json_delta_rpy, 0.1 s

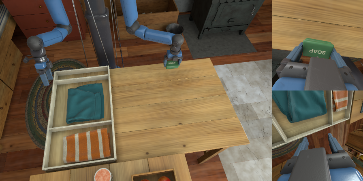R 448 -284 232, 47 2 -88, 88 4 47, 70. L 285 514 99, 0 0 -100, -2 -100 0, 93. Base. Camera 1114 176 1107, -53 5 -85, 10 100 0

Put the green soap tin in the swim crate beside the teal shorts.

{"left": {"grip": 0.94}}
